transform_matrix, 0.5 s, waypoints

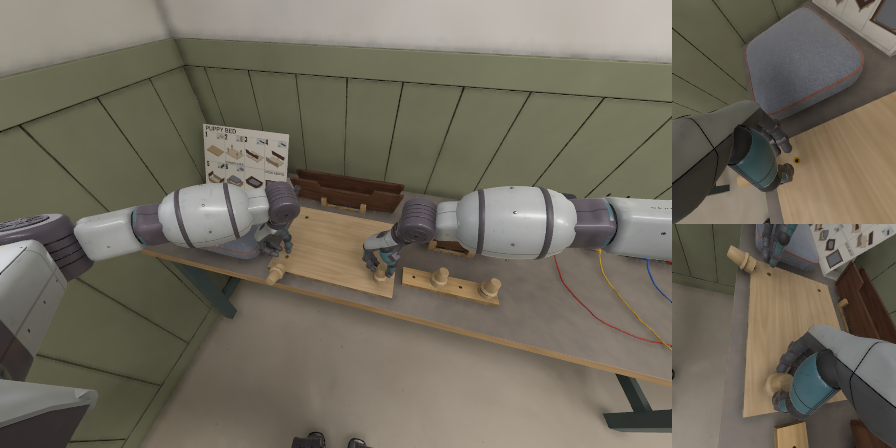R 525 -107 900, -18 -23 -96, 62 73 -29, 33, tips 22 33 153, 34 85 155, 9 88 155. L 577 232 891, -2 -29 -96, -4 -96 29, 20, tips 22 -41 152, 33 -78 154, 9 -85 154. Base. Head 5 47. Camera 133 7 1529, 67 6 -74, 9 -100 0
right matrix: -0.760 0.624 -0.181 0.525 0.649 0.725 -0.228 -0.107 -0.011 -0.291 -0.957 0.900; gripper: 0.033; thumb: 0.022 0.033 0.153; index: 0.034 0.085 0.155; middle: 0.009 0.088 0.155
left matrix: 0.999 -0.042 -0.016 0.577 -0.045 -0.956 -0.289 0.232 -0.004 0.289 -0.957 0.891; gripper: 0.020; thumb: 0.022 -0.041 0.152; index: 0.033 -0.078 0.154; middle: 0.009 -0.085 0.154
base: 0.000 0.000 0.000
head: 0.087 0.828

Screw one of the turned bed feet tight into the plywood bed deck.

right matrix: -0.155 0.945 -0.287 0.524 0.988 0.148 -0.048 -0.108 -0.003 -0.291 -0.957 0.899; gripper: 0.015; thumb: 0.022 0.041 0.151; index: 0.033 0.080 0.153; middle: 0.009 0.081 0.153
left matrix: 0.729 -0.654 -0.203 0.578 -0.685 -0.698 -0.211 0.231 -0.004 0.293 -0.956 0.892; gripper: 0.022; thumb: 0.022 -0.036 0.154; index: 0.033 -0.079 0.155; middle: 0.009 -0.080 0.155
